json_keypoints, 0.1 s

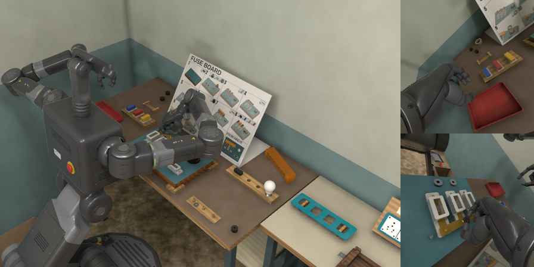R 431 16 66, 0 0 -100, -65 76 0, 7, tips 17 31 107, 18 62 108, 6 44 68, -10 42 60, -21 40 54. L 362 407 174, 0 0 -100, -100 0 0, 28, tips 15 -25 124, 24 -68 125, 6 -68 126, -10 -40 66, -22 -39 59. Base. Camera -507 -1193 1272, 53 58 -62, 74 -67 1
{"right": {"points": [431.2, 16.5, 186.5, 439.5, 5.9, 66.5, 422.0, 26.3, 66.5], "thumb": [17.4, 31.0, 106.7], "index": [17.8, 62.0, 107.9], "middle": [6.4, 43.5, 67.6], "ring": [-9.7, 41.6, 59.8], "little": [-21.5, 40.5, 54.2]}, "left": {"points": [362.0, 407.0, 293.6, 337.8, 407.1, 173.7, 385.6, 406.9, 173.5], "thumb": [15.5, -25.4, 124.5], "index": [23.6, -67.7, 124.9], "middle": [6.2, -68.4, 125.7], "ring": [-9.9, -40.0, 65.8], "little": [-21.6, -39.3, 59.4]}, "base": [0.0, 0.0, 0.000]}

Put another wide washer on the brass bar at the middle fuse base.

{"right": {"points": [430.7, 16.7, 183.9, 438.0, 7.6, 64.0, 423.0, 25.0, 63.9], "thumb": [17.4, 33.0, 105.7], "index": [18.8, 58.2, 106.7], "middle": [6.4, 43.6, 67.9], "ring": [-9.8, 41.7, 59.8], "little": [-21.3, 40.0, 54.8]}, "left": {"points": [362.0, 407.4, 293.6, 338.0, 407.4, 173.7, 385.5, 407.3, 173.5], "thumb": [15.3, -25.3, 124.3], "middle": [6.2, -68.5, 125.6], "ring": [-9.9, -40.2, 65.6], "little": [-20.9, -39.3, 58.7]}, "base": [-0.1, -0.1, 0.000]}
